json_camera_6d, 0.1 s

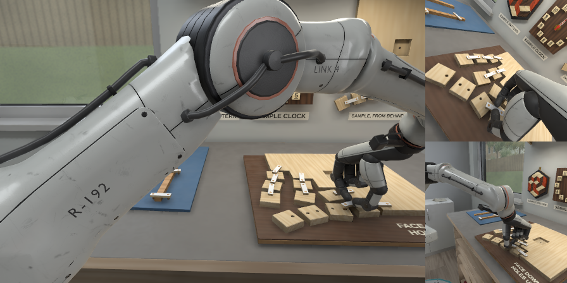R 338 151 633, 2 95 30, -27 -29 92, 0, tips 24 51 155, 26 80 157, 9 64 89, -14 61 79, -31 59 72. Base. Camera 389, -1 -95 -32
{"arm": {"position": [0.338, 0.151, 0.633], "rotation": [-0.962, 0.104, -0.251, -0.271, -0.287, 0.919], "gripper": 0.000, "thumb": [0.024, 0.051, 0.155], "index": [0.026, 0.080, 0.157], "middle": [0.009, 0.064, 0.089], "ring": [-0.014, 0.061, 0.079], "little": [-0.031, 0.059, 0.072]}, "base": [0.000, 0.000, 0.000]}

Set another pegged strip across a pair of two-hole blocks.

{"arm": {"position": [0.339, 0.155, 0.634], "rotation": [-0.963, 0.103, -0.250, -0.269, -0.287, 0.919], "gripper": 0.000, "thumb": [0.025, 0.058, 0.152], "index": [0.027, 0.074, 0.154], "middle": [0.009, 0.064, 0.089], "ring": [-0.014, 0.062, 0.079], "little": [-0.030, 0.059, 0.073]}, "base": [0.000, 0.000, 0.000]}
